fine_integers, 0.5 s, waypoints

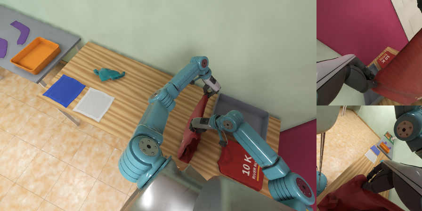R 334 165 533, 4 -11 -99, -30 95 -12, 0, tips 16 42 124, 21 59 124, 2 52 126. L 558 239 533, 3 -11 -99, -29 95 -12, 0, tips 16 -31 124, 21 -47 125, 4 -44 124. Base. Camera -15 191 1296, 37 24 -90, 68 -73 8
33431,16502,53288,-4707,30776,-1824,0,1623,4164,12434,2069,5922,12391,225,5240,12590,55790,23899,53259,-4679,30859,-1836,0,1606,-3094,12438,2118,-4714,12460,365,-4442,12448,0,0,0

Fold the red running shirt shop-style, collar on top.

33389,16480,53302,-4701,30779,-1826,0,1887,6890,11112,2018,4567,11881,455,4106,12013,55783,23896,53278,-4674,30861,-1832,0,1857,-6055,11236,1832,-2891,11512,511,-3748,11945,-457,1571,-1
